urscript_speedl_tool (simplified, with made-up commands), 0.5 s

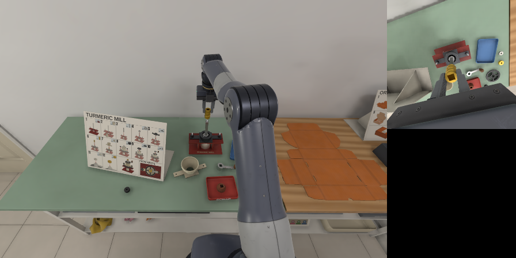R 69 505 622, 0 100 0, 100 0 0, 26. Base. Camera 781, 0 71 70, 100 0 0

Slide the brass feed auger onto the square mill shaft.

speedl(in_tool([-0.010, 0.002, 0.050, 0.00, 0.00, 0.00]), a=5)
rq_move(228)
set_base([0.000, 0.000, 0.000])
